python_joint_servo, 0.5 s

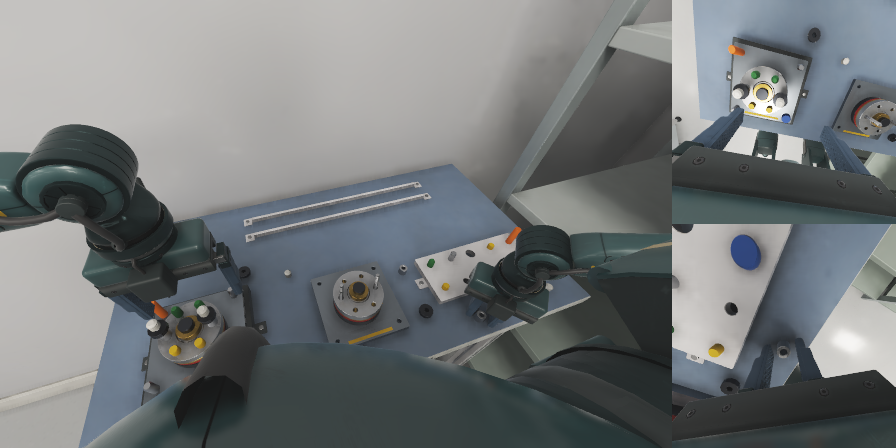R joints 75 98 -115 135 -119 62 -85, 221 -369 18, 0 0 -100, -77 -64 0, 31. L joints 93 39 -88 128 -86 91 -92, 329 109 190, 0 -1 -100, -1 -100 1, 107. Torso joints 462. Base. Camera 104 -25 529, 64 -21 -74, -32 -95 0
right.servo_j([1.316, 1.711, -2.007, 2.365, -2.074, 1.084, -1.489])
right.gripper.move(0.031)
left.servo_j([1.619, 0.685, -1.543, 2.233, -1.509, 1.589, -1.598])
left.gripper.move(0.107)
torso.move(0.462)
base.move(0.000, 0.000, 0.000)

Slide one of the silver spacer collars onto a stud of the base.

right.gripper.move(0.000)
